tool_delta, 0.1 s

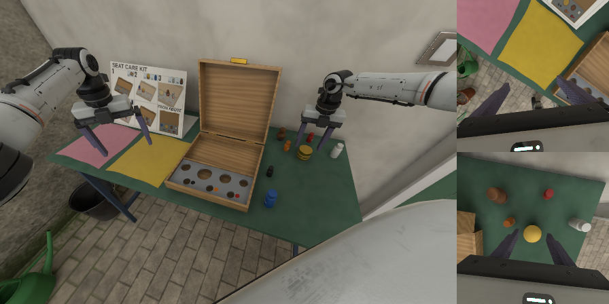R 328 468 490, 0 100 0, 95 0 -31, 74. L -341 387 400, 0 100 0, 91 0 41, 128. Base. Head -24 46. Camera 536, 0 72 69, 100 0 0

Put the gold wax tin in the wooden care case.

R500499522500500500500 L500500500500500500500 B500500500
